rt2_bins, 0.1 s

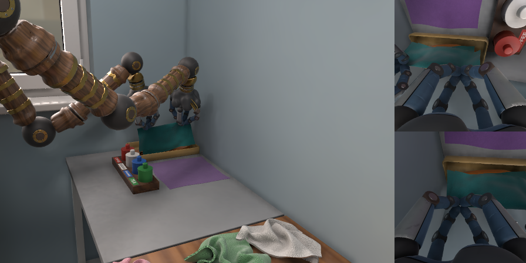R 863 121 935, 24 39 -89, -56 81 20, 8, tips 0 -15 175, 13 -2 174, -1 12 174, -12 0 173. L 697 160 935, 30 13 -94, -80 -50 -33, 5, tips 0 13 177, 10 1 174, 0 -11 176, -12 0 176. Base. Camera -47 -1023 1341, 63 72 -30, 76 -65 3

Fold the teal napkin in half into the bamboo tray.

0 129 131 127 129 128 128 255 128 128 128 128 128 128 128 128 128 128 128 128 129 131 127 129 129 128 255 128 128 128 128 128 128 128 128 128 128 128 128 128 128 128
